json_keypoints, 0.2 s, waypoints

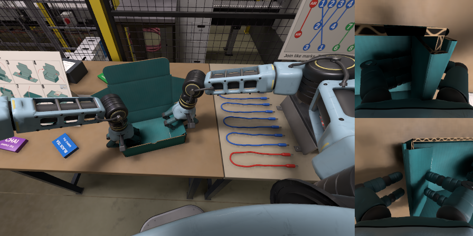R 448 -117 36, 0 25 -97, 3 97 25, 36, tips 19 -26 111, 19 26 110, -19 27 111, -19 -26 111. L 451 105 -3, 1 11 -99, -1 99 11, 3, tips 19 11 106, 19 -8 103, -19 -9 102, -19 10 104. Base. Camera 120 -21 567, 56 -16 -81, -28 -96 0
{"right": {"points": [447.7, -146.0, 152.7, 447.0, -143.6, 29.5, 448.8, -89.5, 43.3], "thumb": [18.6, -26.2, 110.7], "index": [18.6, 25.9, 110.1], "middle": [-18.6, 26.6, 110.9], "ring": [-18.6, -26.4, 110.7]}, "left": {"points": [449.5, 91.8, 116.5, 450.5, 116.4, -1.5, 450.6, 93.9, -4.0], "thumb": [18.5, 11.1, 105.5], "index": [18.6, -7.8, 102.6], "middle": [-18.6, -8.8, 102.4], "ring": [-18.6, 10.1, 103.9]}, "base": [0.0, 0.0, 0.000]}

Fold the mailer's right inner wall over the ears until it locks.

{"right": {"points": [449.6, -122.6, 134.4, 447.6, -143.6, 12.9, 449.6, -87.2, 16.3], "thumb": [18.6, -26.1, 110.7], "index": [18.6, 26.9, 110.9], "middle": [-18.6, 26.8, 110.9], "ring": [-18.6, -26.7, 110.7]}, "left": {"points": [449.7, 92.6, 107.2, 449.8, 115.7, -10.9, 449.9, 95.9, -13.1], "thumb": [18.5, 1.6, 97.7], "index": [18.6, 3.6, 93.9], "middle": [-18.6, 2.4, 93.8], "ring": [-18.6, -4.5, 92.7]}, "base": [-0.1, -0.1, 0.000]}
